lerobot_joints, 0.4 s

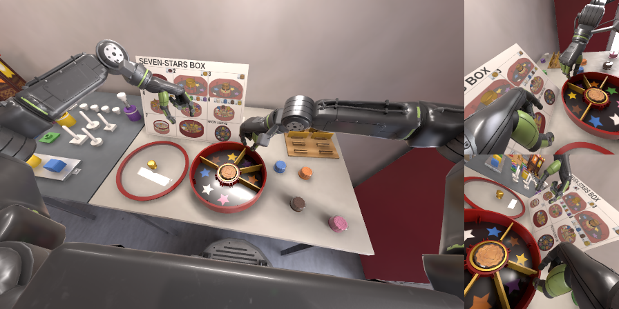R joints 95 35 -102 111 71 -44 32, 457 -9 82, 2 4 -100, 59 80 4, 8, tips 15 31 125, 15 63 125, 6 44 72, -10 40 64, -22 39 59. L joints 83 58 -73 87 117 -72 -18, 495 225 159, -26 -23 -94, -63 78 -1, 33, tips 15 -14 124, 15 -80 125, 6 -43 74, -10 -40 66, -22 -39 60. Torso joints 365. Base. Camera 97 10 505, 59 7 -80, 11 -99 0
{"right_j1.pos": 95.4, "right_j2.pos": 35.1, "right_j3.pos": -102.2, "right_j4.pos": 111.2, "right_j5.pos": 71.2, "right_j6.pos": -44.3, "right_j7.pos": 32.0, "right_grip.pos": 8, "right_thumb_x.pos": 15.0, "right_thumb_y.pos": 30.8, "right_thumb_z.pos": 124.7, "right_index_x.pos": 15.1, "right_index_y.pos": 63.4, "right_index_z.pos": 125.3, "right_middle_x.pos": 6.2, "right_middle_y.pos": 44.2, "right_middle_z.pos": 71.8, "right_ring_x.pos": -10.0, "right_ring_y.pos": 39.5, "right_ring_z.pos": 64.1, "right_little_x.pos": -21.5, "right_little_y.pos": 39.2, "right_little_z.pos": 58.7, "left_j1.pos": 83.0, "left_j2.pos": 57.5, "left_j3.pos": -73.4, "left_j4.pos": 86.7, "left_j5.pos": 116.7, "left_j6.pos": -71.6, "left_j7.pos": -18.4, "left_grip.pos": 34, "left_thumb_x.pos": 15.0, "left_thumb_y.pos": -13.5, "left_thumb_z.pos": 124.3, "left_index_x.pos": 15.1, "left_index_y.pos": -79.7, "left_index_z.pos": 125.4, "left_middle_x.pos": 6.2, "left_middle_y.pos": -43.5, "left_middle_z.pos": 74.0, "left_ring_x.pos": -9.7, "left_ring_y.pos": -40.1, "left_ring_z.pos": 66.0, "left_little_x.pos": -21.7, "left_little_y.pos": -39.4, "left_little_z.pos": 59.6, "t1.pos": 364.9, "forward.pos": 0.0, "left.pos": 0.0, "turn_left.pos": 0.0}

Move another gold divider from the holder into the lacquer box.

{"right_j1.pos": 98.1, "right_j2.pos": 42.7, "right_j3.pos": -102.8, "right_j4.pos": 108.3, "right_j5.pos": 70.1, "right_j6.pos": -48.7, "right_j7.pos": 38.9, "right_grip.pos": 9, "right_thumb_x.pos": 15.0, "right_thumb_y.pos": 30.4, "right_thumb_z.pos": 124.7, "right_index_x.pos": 15.3, "right_index_y.pos": 62.5, "right_index_z.pos": 125.6, "right_middle_x.pos": 6.3, "right_middle_y.pos": 44.2, "right_middle_z.pos": 73.8, "right_ring_x.pos": -10.0, "right_ring_y.pos": 40.5, "right_ring_z.pos": 65.6, "right_little_x.pos": -21.1, "right_little_y.pos": 39.0, "right_little_z.pos": 59.2, "left_j1.pos": 83.0, "left_j2.pos": 57.5, "left_j3.pos": -73.4, "left_j4.pos": 86.7, "left_j5.pos": 116.7, "left_j6.pos": -71.6, "left_j7.pos": -18.5, "left_grip.pos": 35, "left_thumb_x.pos": 15.1, "left_thumb_y.pos": -13.1, "left_thumb_z.pos": 124.3, "left_index_x.pos": 15.1, "left_index_y.pos": -79.9, "left_index_z.pos": 125.4, "left_middle_x.pos": 6.2, "left_middle_y.pos": -43.5, "left_middle_z.pos": 73.4, "left_ring_x.pos": -9.7, "left_ring_y.pos": -40.0, "left_ring_z.pos": 65.3, "left_little_x.pos": -21.6, "left_little_y.pos": -39.4, "left_little_z.pos": 59.7, "t1.pos": 365.1, "forward.pos": -0.1, "left.pos": 0.0, "turn_left.pos": 0.0}
